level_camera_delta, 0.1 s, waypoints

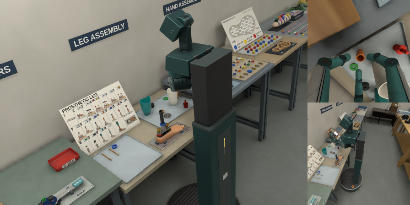R 38 1012 1962, 0 100 0, -28 0 -96, 47, tips 0 -32 153, 28 16 152, -28 16 153. Base. Camera 1119, -7 50 86, 99 14 0

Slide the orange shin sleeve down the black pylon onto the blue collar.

R497513500500500500501t500501500i499500500m500500500 B500500500
